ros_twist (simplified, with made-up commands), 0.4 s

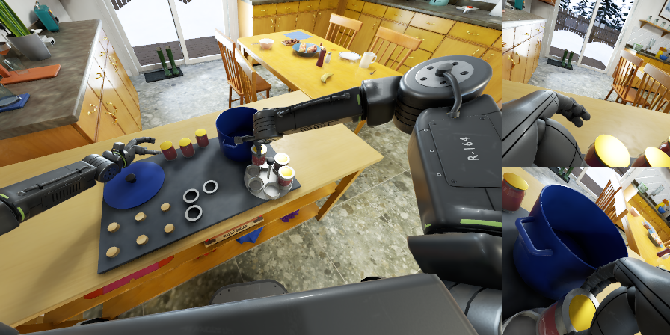R 562 -88 135, 0 -2 -100, 100 -5 0, 48, tips 14 8 104, 19 69 106, 6 70 105, -8 36 47, -18 35 43. L 659 311 100, 42 -76 -50, -88 -48 0, 67, tips 13 1 105, 20 -79 106, 6 -79 105, -8 -34 55, -18 -33 50. Base. Camera 130 -8 583, 61 -8 -79, -12 -99 0

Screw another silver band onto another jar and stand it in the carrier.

right_twist: {linear: {x: 0.021, y: -0.052, z: -0.036}, angular: {x: -0.01, y: 0.00, z: -0.34}}
right_gripper: {position: 0.033}
right_thumb: {thumb_x: 0.000, thumb_y: 0.000, thumb_z: 0.000}
right_index: {index_x: 0.000, index_y: 0.000, index_z: 0.000}
right_middle: {middle_x: 0.000, middle_y: 0.000, middle_z: 0.000}
right_ring: {ring_x: 0.000, ring_y: 0.000, ring_z: 0.000}
right_little: {little_x: 0.000, little_y: 0.000, little_z: 0.000}
left_twist: {linear: {x: 0.000, y: 0.000, z: 0.000}, angular: {x: 0.00, y: 0.00, z: 0.00}}
left_gripper: {position: 0.067}
left_thumb: {thumb_x: 0.000, thumb_y: 0.000, thumb_z: 0.000}
left_index: {index_x: 0.000, index_y: 0.000, index_z: 0.000}
left_middle: {middle_x: 0.000, middle_y: 0.000, middle_z: 0.000}
left_ring: {ring_x: 0.000, ring_y: 0.000, ring_z: 0.000}
left_little: {little_x: 0.000, little_y: 0.000, little_z: 0.000}
cmd_vel: {linear: {x: 0.000, y: 0.000}, angular: {z: 0.000}}
